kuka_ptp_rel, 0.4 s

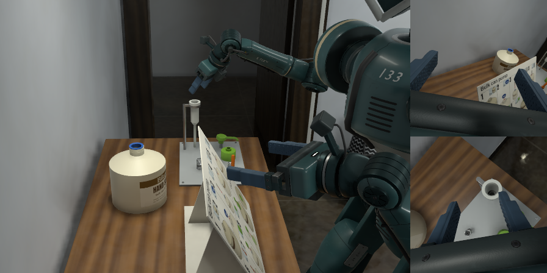R joints -27 55 48 110 -138 87 38, 337 -635 253, 37 -43 -82, -76 -65 0, 56. L joints 18 38 13 130 -93 68 -17, 440 195 437, 59 -78 -19, -80 -60 -2, 110. Torso joints 416. Base. Camera 694 850 821, -22 -87 -44, -97 24 1

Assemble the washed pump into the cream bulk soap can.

R: PTP_REL {A1 -0.62, A2 -1.38, A3 0.90, A4 -2.08, A5 -0.50, A6 -1.51, A7 -1.84}
